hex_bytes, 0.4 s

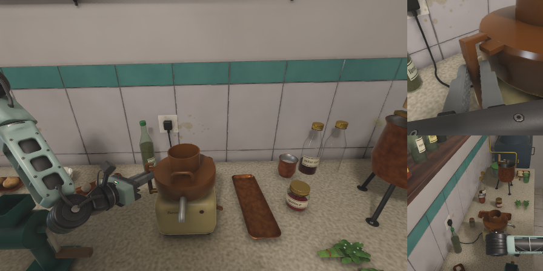R -188 363 489, 53 16 83, 84 -12 -52, 13. Camera 541, -1 42 91, 100 2 0

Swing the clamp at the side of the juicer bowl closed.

7F18427A07ED9CE94EFFF
